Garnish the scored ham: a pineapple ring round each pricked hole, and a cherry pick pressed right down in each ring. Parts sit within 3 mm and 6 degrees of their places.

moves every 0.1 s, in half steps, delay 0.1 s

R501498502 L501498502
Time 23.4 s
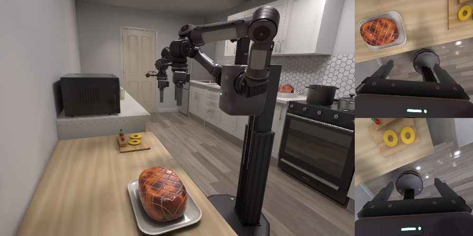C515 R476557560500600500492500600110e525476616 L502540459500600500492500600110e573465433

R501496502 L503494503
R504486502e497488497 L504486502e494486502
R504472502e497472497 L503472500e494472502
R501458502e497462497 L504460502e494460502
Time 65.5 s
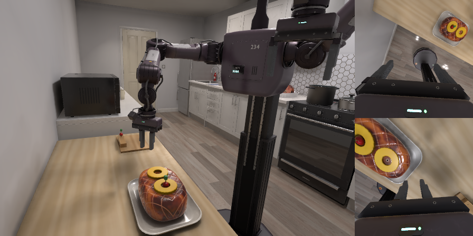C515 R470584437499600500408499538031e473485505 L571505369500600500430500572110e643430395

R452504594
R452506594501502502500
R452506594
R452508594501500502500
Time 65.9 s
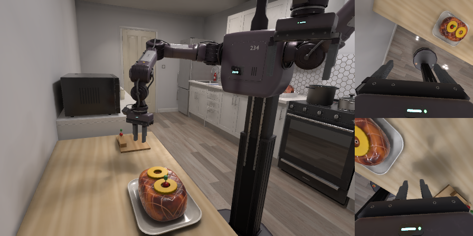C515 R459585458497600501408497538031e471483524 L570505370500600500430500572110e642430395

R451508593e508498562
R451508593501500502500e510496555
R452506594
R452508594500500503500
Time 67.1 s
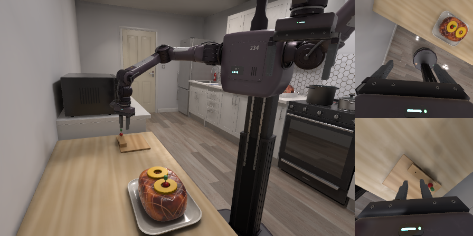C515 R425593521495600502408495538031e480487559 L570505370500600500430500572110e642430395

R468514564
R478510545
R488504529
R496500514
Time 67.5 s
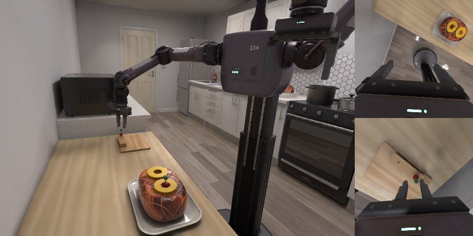C515 R418596535495600502408495538031e481488559 L570505370500600500430500572110e642430395

hold
hold
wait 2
R503498497
R505498493
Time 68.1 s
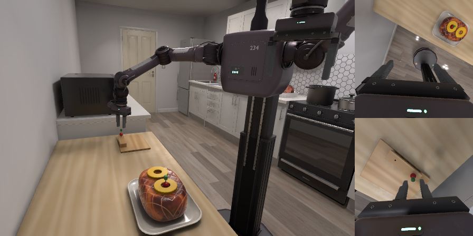C515 R417597537495600502408494538031e480489559 L570505370500600500430500572110e642430395

hold
hold
hold
R504514502
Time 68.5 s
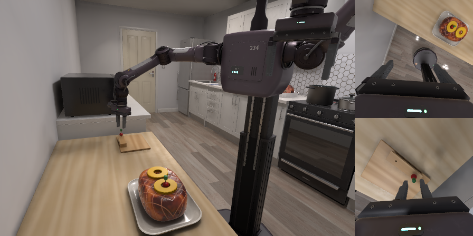C515 R417597536495600502408494538031e480489559 L570505370500600500430500572110e642430395

R504530502500500503500
R503532503
R501522502
R503510500
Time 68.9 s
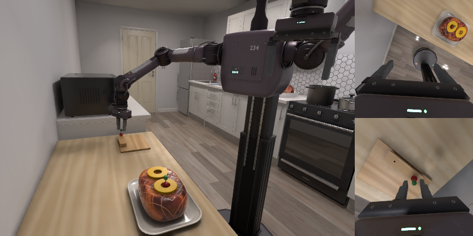C515 R417602537494600502408494538031e480490557 L570505370500600500430500572110e642430395

hold
hold
R503496500500500500469
hold
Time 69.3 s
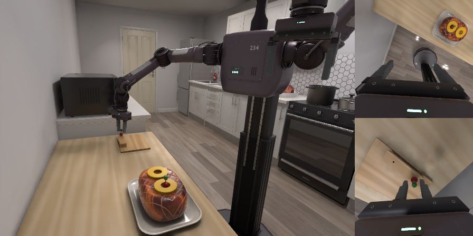C515 R417604537494600502408494538031e479491557 L570505370500600500430500572110e642430395

hold
hold
hold
hold
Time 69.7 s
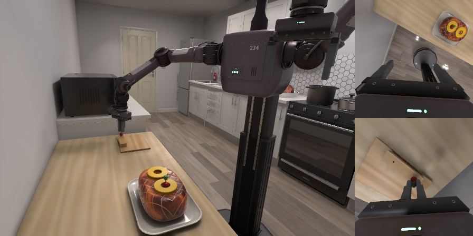C515 R417604537494600502408494538012e479491557 L570505370500600500430500572110e642430395

hold
hold
R504472499
R509446495
R522438473
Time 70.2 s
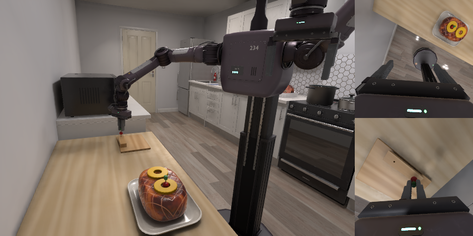C515 R417600536494600502408493538011e480490558 L570505370500600500430500572110e642430395

R535442446
R545452424
R550464412
R552472407499500498500
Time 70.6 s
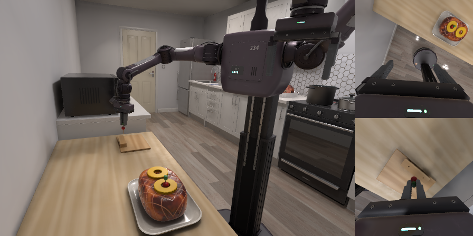C515 R425589523494600502408493538011e482487563 L570505370500600500430500572110e642430395

R554476406
R557480406500500497500
R558482408500500497500
R557484406497500497500e477490449 Le496500498
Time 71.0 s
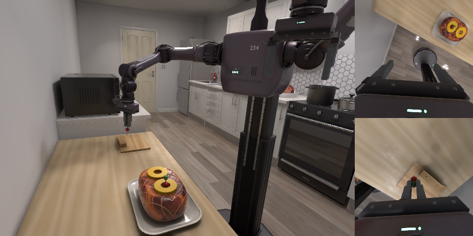C515 R436584502495600502408494538011e480486558 L570505370500600500430500572110e642430395

R554486406
R554486406500500497500
R555488405500500497500
R555490405497500497500
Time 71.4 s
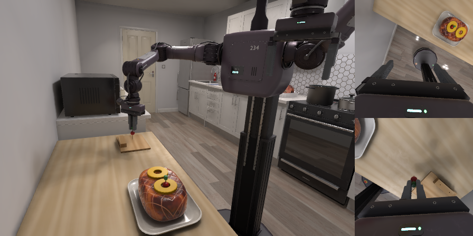C515 R448581481497600502408496538011e475485546 L570505370500600500430500572110e642430395

R554490406e486494422
R555490408499500498500
R555492405
R555494405500500497500e498494406
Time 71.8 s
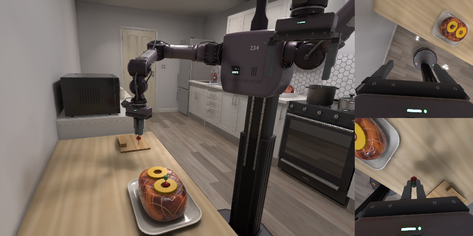C515 R460579459498600501408498539011e471484530 L570505370500600500430500572110e642430395

R555496408e506486403
R554496406499500498500e511494406
R554498406e520506404
R553502409e525510407
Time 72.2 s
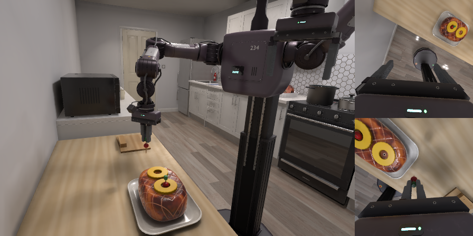C515 R472579438500600501408500539011e472483509 L570505370500600500430500572110e642430395

R552502410e531510407
R546504418e535510415
R539510432
R529510454
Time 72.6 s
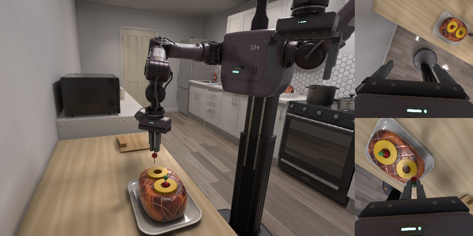C515 R482580418500600501408499539011e479484489 L571506369500600500430500572110e642430395

R518506472
R508504491
hold
hold
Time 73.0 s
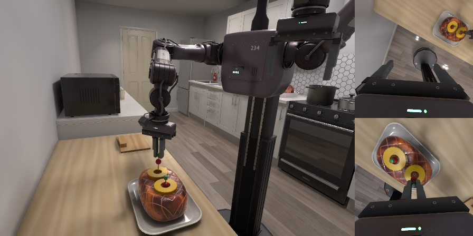C515 R486582412500600500408499539011e483487482 L571505369500600500430500572110e643431395

hold
hold
hold
R498498504
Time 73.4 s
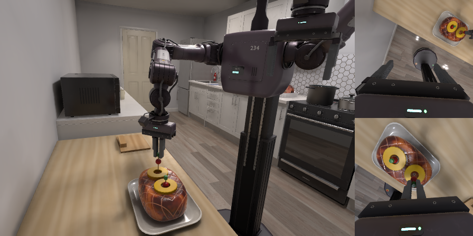C515 R485582412500600500408500539011e483487482 L571505369500600500430500572110e642431395

R498498507
hold
hold
hold
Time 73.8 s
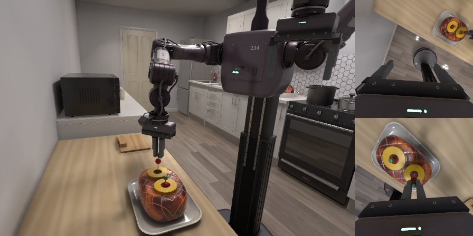C515 R485582413500600500408500539011e483487482 L571505370500600500430500572110e642431395

R500500503
R500504503
R500508503
R500510503
R503510503
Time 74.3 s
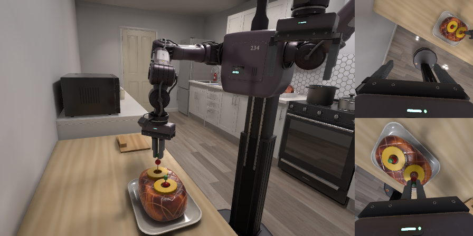C515 R485583413500600500408500539011e483487482 L571505369500600500430500572110e642431395

R503510503
R500510503
R500510503
R500510503
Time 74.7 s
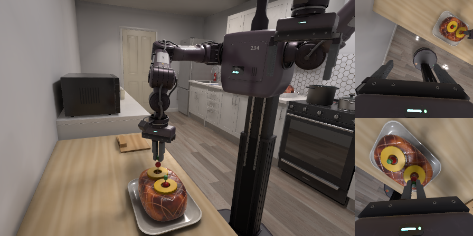C515 R485585413500600500408500539011e484489481 L571505369500600500430500572110e642431395

R501510504
R501508504
R501510504
R500510503
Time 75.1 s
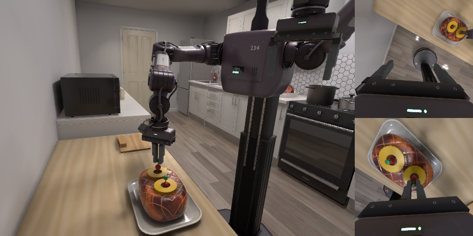C515 R485588413500600500408500539011e484490481 L571505369500600500430500572110e642431395

R500510503
R500508503
R501510504
R501510504
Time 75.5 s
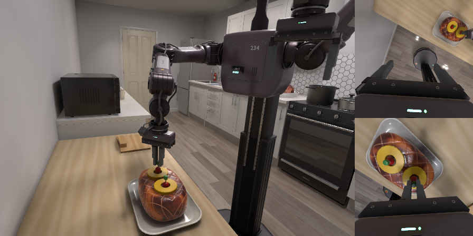C515 R485590413500600500408500539011e484492481 L571505369500600500430500572110e642431395

R500508503
R500508503
R501508504
R501508504
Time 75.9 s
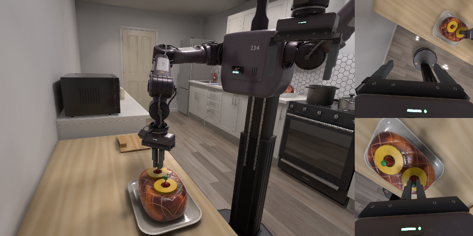C515 R485593413500600500408500539011e485493480 L571505370500600500430500572110e642431395

R500512503
R500514503
R500500503
hold
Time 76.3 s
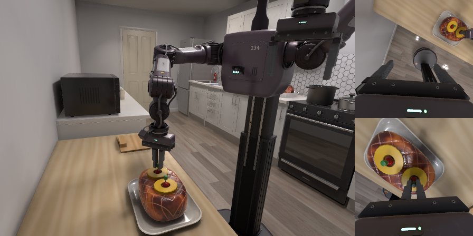C515 R485593413500600500408500539011e485493480 L571505370500600500430500572110e642430395

hold
hold
hold
hold
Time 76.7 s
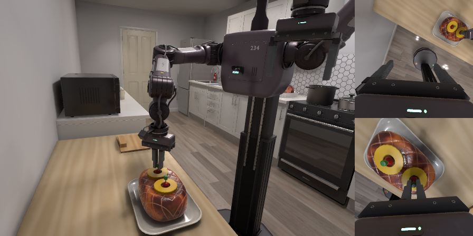C515 R485593413500600500408500538011e485493480 L570505369500600500430500572110e642431395

R500498503
R500496503
hold
hold
hold
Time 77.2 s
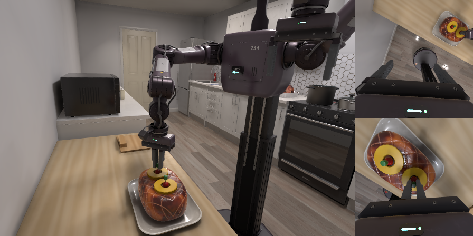C515 R485593413500600500408500538011e484493481 L570505369500600500430500572110e642431395

R500496503500500500520
hold
hold
hold
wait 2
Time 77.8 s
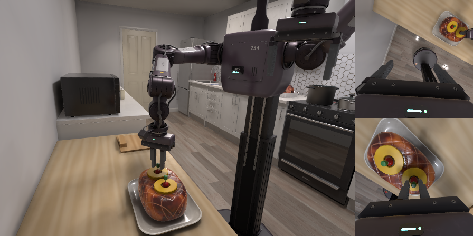C515 R485592412500600500408500538030e484493480 L571505369500600500430500572110e643431395

R503494503
R503468503
R501438504
R500424506e495446504
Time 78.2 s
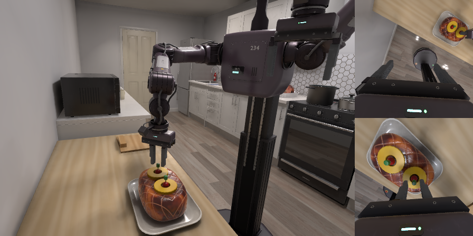C515 R485588412500600500408500538031e484492481 L570505369500600500430500572110e642431395

R501422504e502436499
R500436503e504444499
R501458502e506464498
R501480504
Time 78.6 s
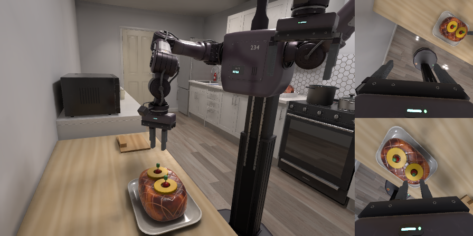C515 R485573413500600500408500539031e483479483 L571506370500600500430500572110e643430395

R500492503
hold
hold
hold
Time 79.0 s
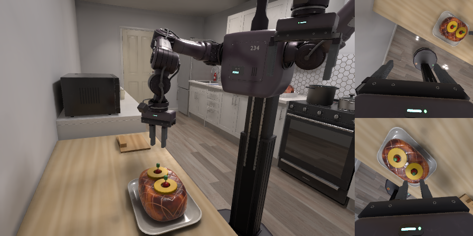C515 R485571412500600500408500539031e484477482 L570505369500600500430500572110e642431395

hold
R501500504
hold
hold
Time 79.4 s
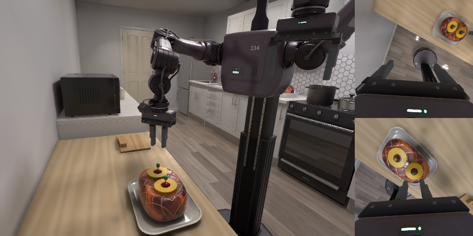C515 R485571413500600500408500538031e483477483 L571505370500600500430500572110e642431395

hold
R501498504
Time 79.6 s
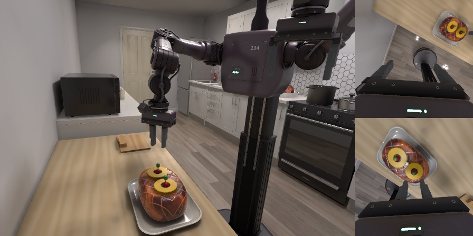C515 R485571413500600500408500538031e483477483 L571505369500600500430500572110e642431395

done
